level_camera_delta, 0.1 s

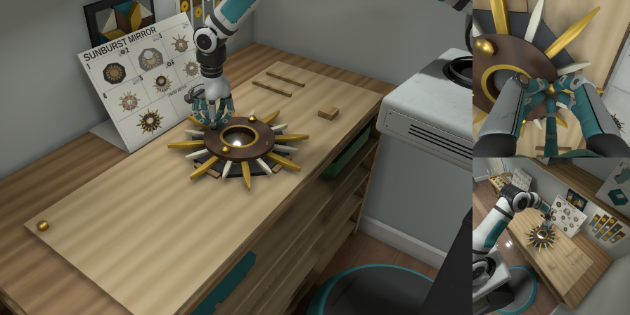R -62 665 1014, 0 100 0, -3 0 100, 24, tips 0 -21 145, 18 -6 144, 12 15 144, -11 16 144, -19 -6 144. Base. Camera 743, 0 62 78, 100 -1 0

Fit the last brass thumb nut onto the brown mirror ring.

R495485489500500500510t500497502i506499502m503505503r496505502l495499503 B500500500
